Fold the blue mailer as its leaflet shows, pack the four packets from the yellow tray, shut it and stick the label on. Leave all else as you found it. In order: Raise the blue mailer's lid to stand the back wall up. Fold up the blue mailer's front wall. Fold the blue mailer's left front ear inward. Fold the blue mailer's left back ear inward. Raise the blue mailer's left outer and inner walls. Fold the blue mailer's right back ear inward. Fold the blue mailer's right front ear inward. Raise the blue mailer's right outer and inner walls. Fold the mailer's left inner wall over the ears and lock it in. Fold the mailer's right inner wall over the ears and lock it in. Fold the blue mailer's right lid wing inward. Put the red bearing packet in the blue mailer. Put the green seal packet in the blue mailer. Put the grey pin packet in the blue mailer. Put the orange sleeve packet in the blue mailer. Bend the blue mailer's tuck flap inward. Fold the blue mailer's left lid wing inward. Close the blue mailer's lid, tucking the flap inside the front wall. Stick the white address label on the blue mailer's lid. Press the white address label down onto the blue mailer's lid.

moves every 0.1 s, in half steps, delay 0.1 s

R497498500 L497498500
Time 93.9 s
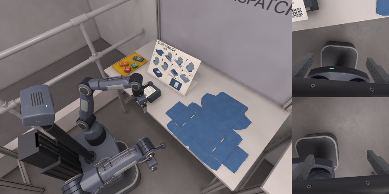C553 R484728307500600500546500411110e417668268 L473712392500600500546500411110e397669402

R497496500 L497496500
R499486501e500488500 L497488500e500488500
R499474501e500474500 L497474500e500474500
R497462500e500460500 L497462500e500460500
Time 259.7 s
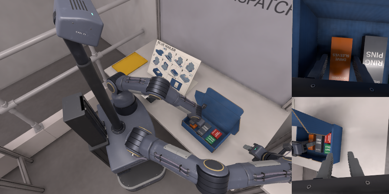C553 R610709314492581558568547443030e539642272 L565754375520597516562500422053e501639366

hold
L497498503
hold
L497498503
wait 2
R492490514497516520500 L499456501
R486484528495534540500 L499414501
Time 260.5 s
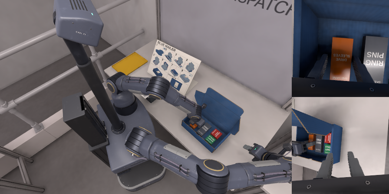C553 R610709314492581558568547443030e539642272 L565754376520597516562500422053e501639366

R484478537494542547500 L499390501
R484480534492542548500 L493398507499500499460
R486480534494542550500 L488416527491504497460
R485482536494542550500 L478442554482510496460
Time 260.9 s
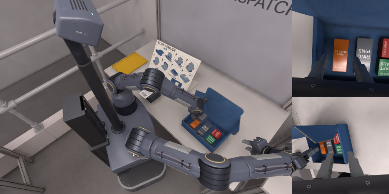C553 R608706320482580558534560427030e542641278 L565735376521597516562499422053e494626369

R484480537494542550500 L470470585469514495460
R482480536495542548500 L463486601463518492472
R484480534495542548500 L462490608460518492500e502460711
R485480533494540547500 L462488602463518492500e486484695
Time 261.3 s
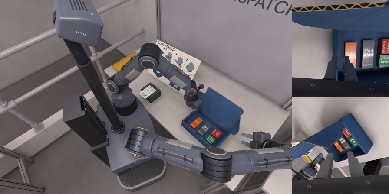C553 R605702327473574561488561421030e545641283 L560728391525597495554482418013e494611397

R486480531494540547500 L465484602463520492500e473500680
R485482533494540547500 L468482605462520491500e463516670
R485482533495540545500 L473478605460520492500
R485480533494540547500 L475474609460520492500
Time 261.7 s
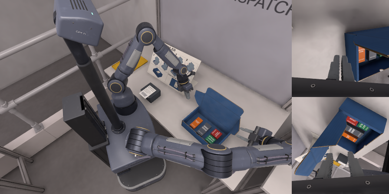C553 R603699333468568566452549427030e546641285 L554725410528591470543460419004e488610435

R485480533495542548500 L471476611459520491500
R484480534495542548500 L468480611459520491500
R485480533494542550500 L476488580472514495500
R485480533494540547500
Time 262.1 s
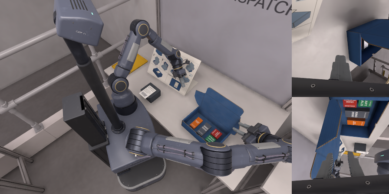C553 R600695340467558574418521447030e545638286 L548720435526575439527433431000e480618459

R489486520496528533500 L497500500497502500500
hold
hold
R499498501
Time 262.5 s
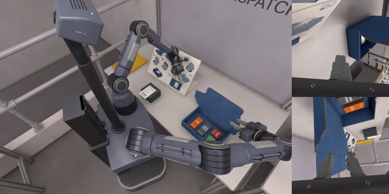C553 R598692345469553579406498465030e543635286 L547719439525570434525429434000e480621463

hold
hold
hold
L499500499
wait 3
B500499501
B499493504
